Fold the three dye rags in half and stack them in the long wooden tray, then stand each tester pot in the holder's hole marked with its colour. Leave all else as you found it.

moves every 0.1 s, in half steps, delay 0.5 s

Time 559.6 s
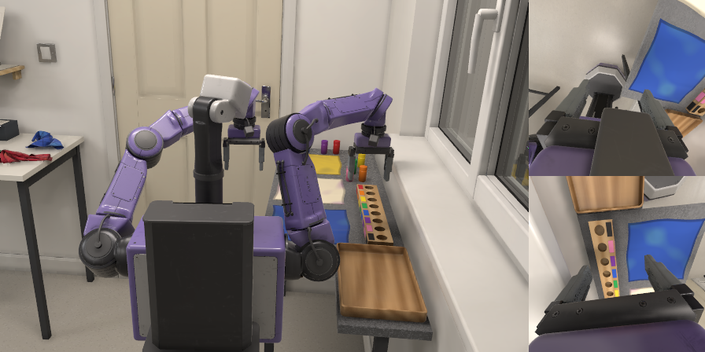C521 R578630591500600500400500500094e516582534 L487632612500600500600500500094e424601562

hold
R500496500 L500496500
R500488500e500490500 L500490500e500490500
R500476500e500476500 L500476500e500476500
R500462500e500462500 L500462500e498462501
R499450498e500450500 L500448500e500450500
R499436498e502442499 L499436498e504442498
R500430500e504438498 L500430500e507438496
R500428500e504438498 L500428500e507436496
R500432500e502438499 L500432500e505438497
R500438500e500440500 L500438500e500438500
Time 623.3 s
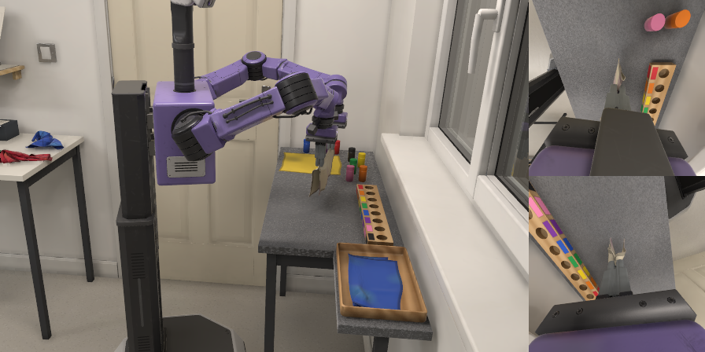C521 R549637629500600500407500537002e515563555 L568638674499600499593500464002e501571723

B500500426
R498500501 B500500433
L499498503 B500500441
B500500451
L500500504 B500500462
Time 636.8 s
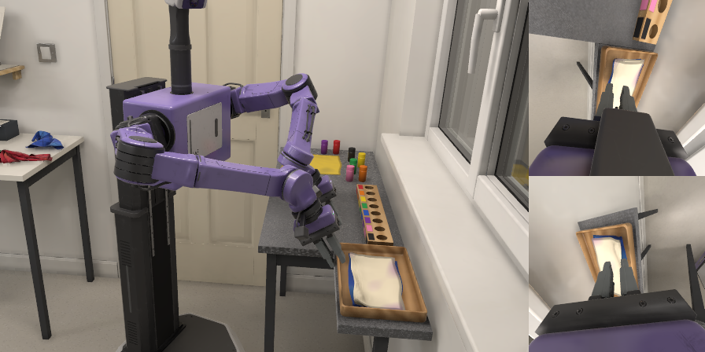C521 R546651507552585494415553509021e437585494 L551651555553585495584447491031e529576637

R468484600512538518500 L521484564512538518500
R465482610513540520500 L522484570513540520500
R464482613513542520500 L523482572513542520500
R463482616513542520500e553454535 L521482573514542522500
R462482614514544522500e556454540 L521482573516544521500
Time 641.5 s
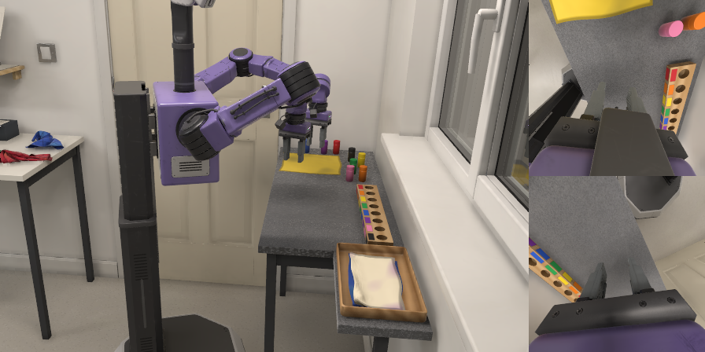C521 R525638661500600500406500535040e526558578 L543638707500600500593500464040e472570741

B500500588
B500500585
B500500582
B500500578
B500500575
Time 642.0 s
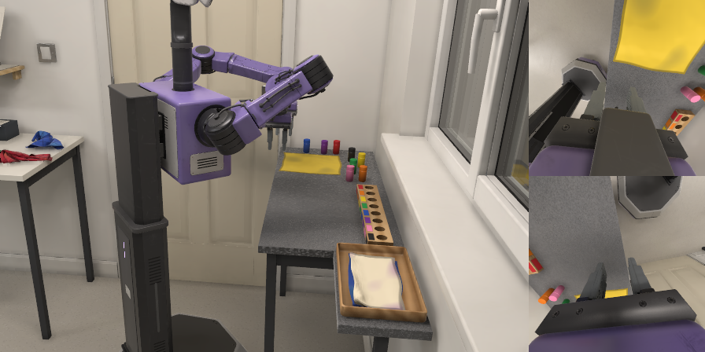C521 R509638690500600500400500504040e536558611 L512638739500600500600500496040e434570749

R502498499 B500500570
L502500499 B500500565
B500500559
R502500499 B500500553
B500500547
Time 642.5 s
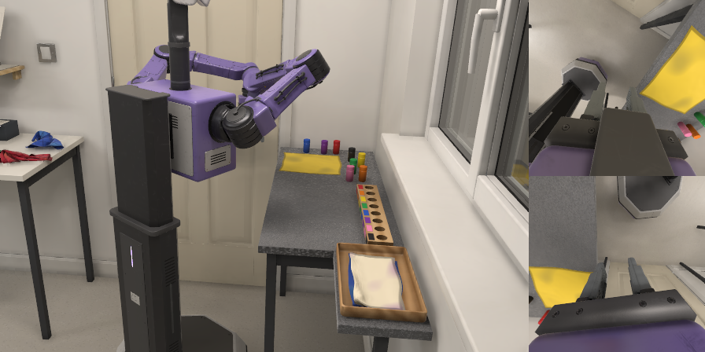C521 R491638708500600500402500479040e536558642 L482638756500600500598500521040e399570746

B500500541
L502500499 B500500535
R502500499 B500500528
B500500520
B500500513
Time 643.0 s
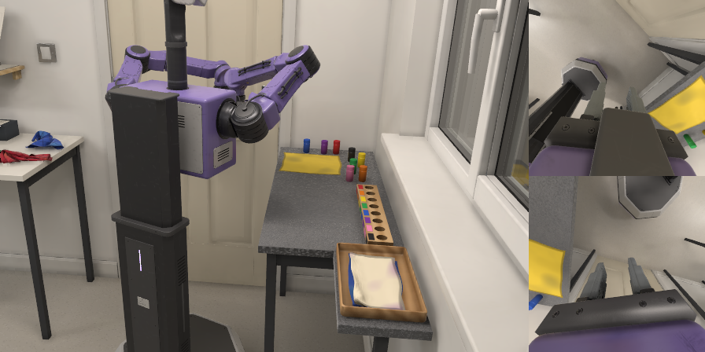C521 R473638719500600500409500459040e531558663 L455639764500600500592500540040e376570738

R504500498 L504498498
B503500495
B510500482
L503500501 B519500467
L506504503 B527499453
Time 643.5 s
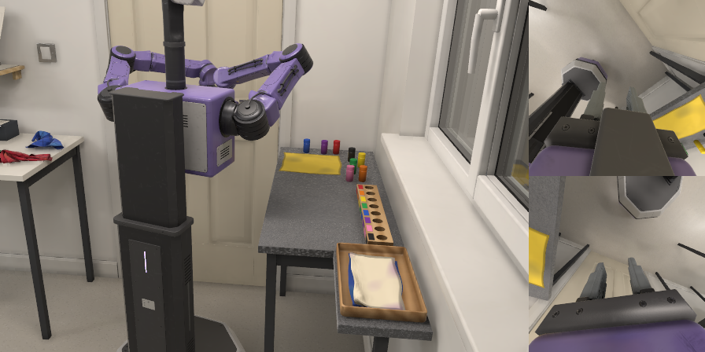C521 R465638722500600500413500451040e527558672 L442639766500600500588500548040e367570732

B534498440
R505502502 B539498431
L506500499 B543497426
R503500496500502500500 B546497421
B547496418
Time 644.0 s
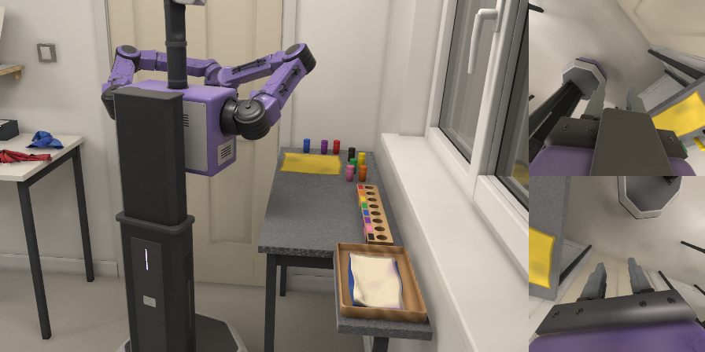C521 R477638725501600500408501460040e533558671 L459638771500600500592500540040e377570742

B547497420
B544497424
B541497431
B535498438
B529498451
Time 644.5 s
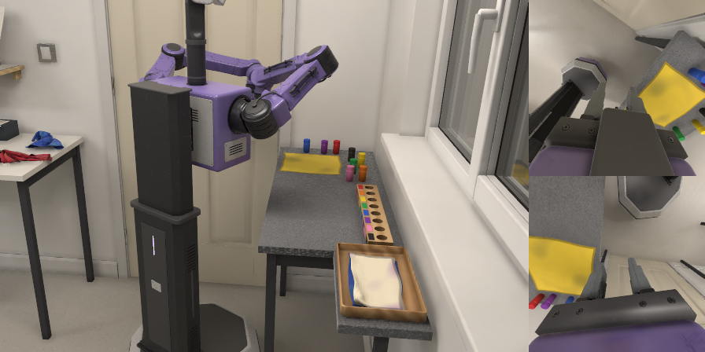C521 R512638728500600500401500486040e551558661 L507639777500600500599500514040e420570771

R497498499 L496498500 B521499465
B513499478
R496498500500498500500
R494498501 L492496502
hold
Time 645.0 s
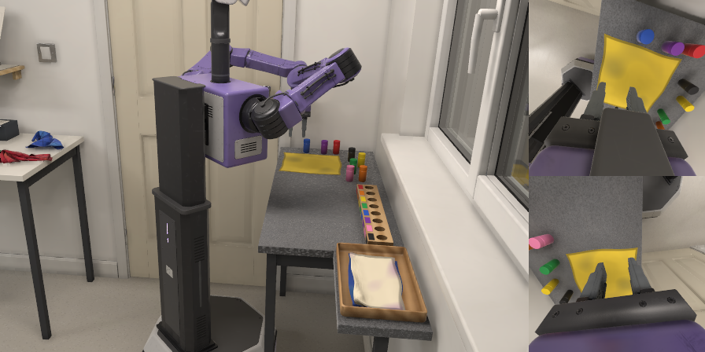C521 R541638724500600500400500508040e565558649 L547639773500600500600500492040e462570786

R498498501
hold
hold
hold
hold
